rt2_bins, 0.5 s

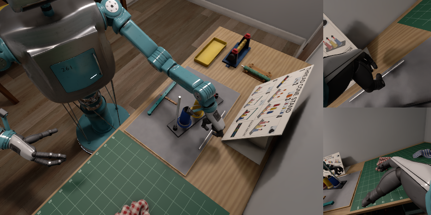R 448 -205 209, 10 86 -50, 99 -12 0, 96, tips 15 -12 123, 21 106 124, 4 106 125. L 695 345 53, -4 -9 -100, -96 -29 7, 10, tips 17 -30 106, 18 -65 107, 6 -44 74. Base. Camera 878 -73 860, -44 33 -84, 59 81 1

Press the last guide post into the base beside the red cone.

0 128 128 128 128 128 128 0 128 128 128 128 128 128 128 128 128 129 124 105 128 128 128 239 129 126 127 129 130 127 128 128 128 128 128 128
